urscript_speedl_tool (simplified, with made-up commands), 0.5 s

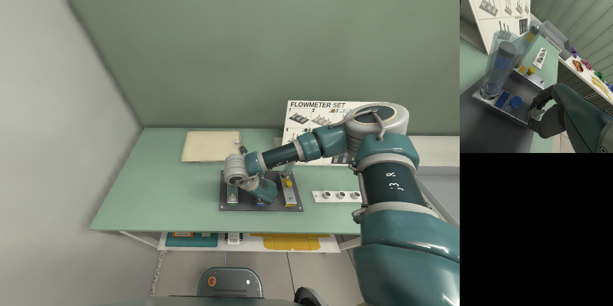R 123 566 252, 0 100 0, 100 0 -8, 19, tips 15 30 124, 24 62 125, 7 66 126, -10 40 60, -21 40 54. Base. Camera 1477, 0 77 64, 100 0 0

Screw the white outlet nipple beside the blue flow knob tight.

speedl(in_tool([-0.002, -0.001, 0.000, -0.01, 0.00, 2.05]), a=5)
rq_move(244)
set_thumb([0.000, 0.000, 0.000])
set_index([0.000, 0.000, 0.000])
set_middle([0.000, 0.000, 0.000])
set_ring([0.000, 0.003, -0.006])
set_little([-0.001, 0.002, -0.004])
set_base([0.000, 0.000, -0.002])
